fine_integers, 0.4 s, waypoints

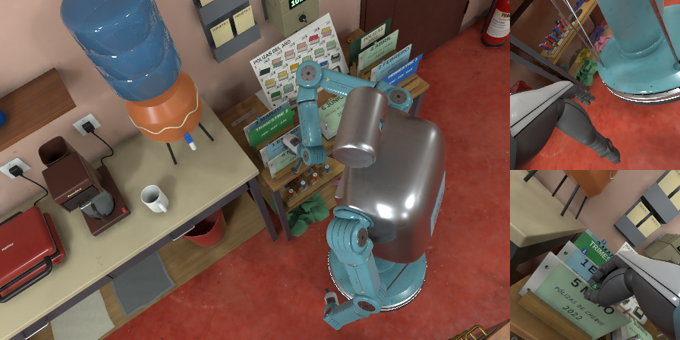R 441 -112 868, 26 -16 -95, 80 -51 31, 7, tips 15 36 124, 21 58 126, 4 58 125. L 104 322 407, -8 12 -99, -57 81 14, 96, tips 15 12 123, 21 -106 124, 4 -106 125. Base. Camera -28 645 2327, 33 -37 -87, -90 -41 -17
44083,-11239,86835,25060,13736,2247,683,1508,3606,12446,2096,5774,12551,419,5803,12489,10418,32223,40656,9260,-29530,-2113,9600,1517,1199,12309,2120,-10564,12425,406,-10618,12530,0,0,0

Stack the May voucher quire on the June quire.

43924,-11081,86334,25056,13750,2245,737,1478,3518,12451,2092,5726,12566,420,5797,12456,10389,32248,40610,9468,-29401,-2106,9600,1514,1192,12311,2123,-10561,12426,406,-10614,12531,-18,-5,5
